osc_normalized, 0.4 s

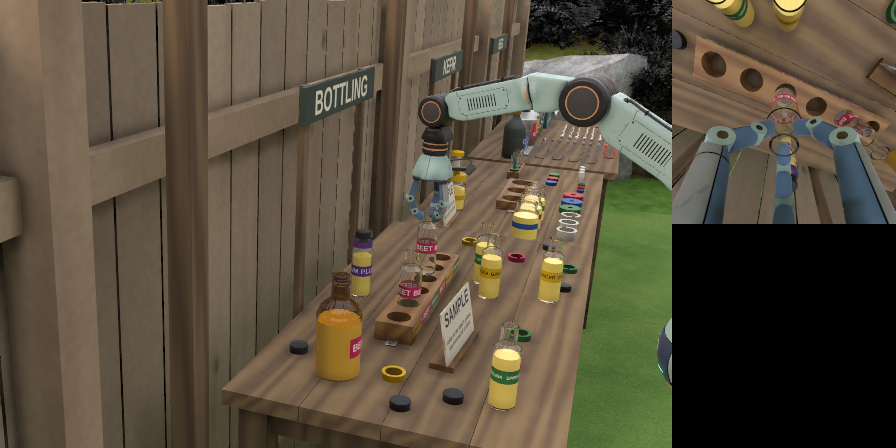R 635 -167 207, 1 0 -100, 13 99 0, 24, tips 0 -20 145, 17 10 146, -18 10 146. Base. Camera 266 1652 743, 30 -91 -30, -94 -33 4

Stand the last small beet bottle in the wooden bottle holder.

[-0.029, 0.005, -0.047, 0.000, -0.010, -0.004, 0.86, 0.000, 0.000, 0.000, 0.000, 0.000, 0.000, 0.000, 0.000, 0.000, 0.000, 0.000, 0.000]
